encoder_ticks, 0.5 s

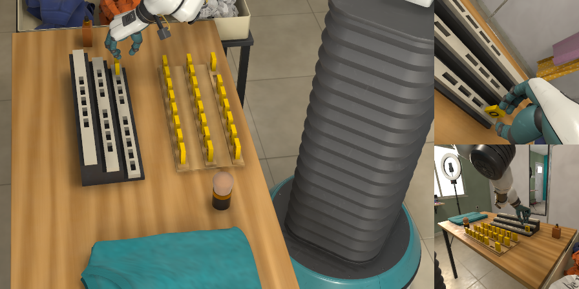R joints -28 56 89 11 -53 68, 271 -634 99, -19 -15 -97, 67 -75 -1, 21, tips 15 29 124, 24 65 126, 6 64 126, -10 40 63, -22 40 57. Torso joints 449. Base. Camera 1541 267 1322, -64 -30 -71, -48 87 6
1730,2688,3057,2174,1447,2823,21,15,29,124,24,65,126,6,64,126,-10,40,63,-22,40,57,449,0,0,2048

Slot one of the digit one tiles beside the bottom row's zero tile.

1670,2545,3236,1995,1289,2887,21,15,29,124,24,65,125,6,64,126,-10,40,65,-21,39,60,448,0,0,2048
